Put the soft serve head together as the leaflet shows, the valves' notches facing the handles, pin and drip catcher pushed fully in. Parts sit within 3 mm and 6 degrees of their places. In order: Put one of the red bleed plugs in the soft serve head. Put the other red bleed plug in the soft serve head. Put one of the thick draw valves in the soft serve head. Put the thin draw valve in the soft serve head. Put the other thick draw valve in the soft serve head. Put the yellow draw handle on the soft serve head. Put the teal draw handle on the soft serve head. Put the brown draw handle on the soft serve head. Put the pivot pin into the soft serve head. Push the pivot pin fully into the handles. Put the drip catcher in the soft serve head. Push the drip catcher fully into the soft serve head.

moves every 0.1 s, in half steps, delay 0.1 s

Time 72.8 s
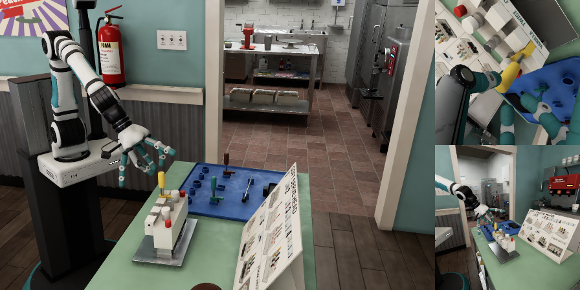C523 R453630512557580483528500596034t500474647i612464630m515520647r485520646l388464630e357552599

R522500553
R546520564499504499500
R559536568500504497500
R563542570500504497500
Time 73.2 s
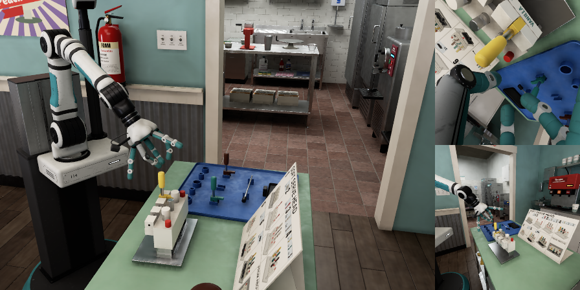C523 R460632524557580481530501595034t500474647i612464629m515520647r485520646l388464630e354551604

R563542567499504496500
R563542567499504496500
R563542567500504497500
R563544567500504497500
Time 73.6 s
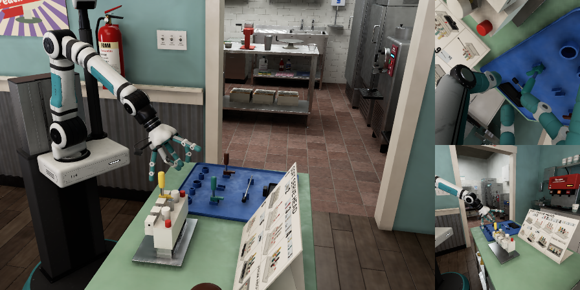C523 R474642539558578478534501594034t500474647i612464629m515520647r485520646l388464629e357551603

R563542564499504496500
R562542560499504496500
R552536547
R534530528
